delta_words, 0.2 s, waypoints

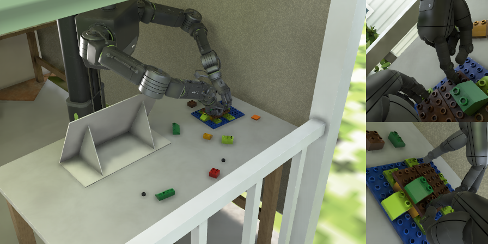R 122 1034 1613, -5 100 -7, 57 8 82, 0, tips 28 65 79, 24 92 102, 5 34 54, -8 32 50, -18 31 46. L 164 1020 1720, -2 100 2, -62 -2 79, 70, tips 13 3 105, 17 -80 105, 3 -81 105, -11 -80 102, -23 -77 91. Base. Camera 1077, 0 55 84, 100 0 0

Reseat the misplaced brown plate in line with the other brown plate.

R left 4 down 16 near 2 tipnear 3 ccw 1 tipleft 2t500500500i500486503m500500500r500500501l500500500 L right 1 down 1 tipaway 0 close 18t500491499i500511500m500513501r500513500l500509501 B500500500
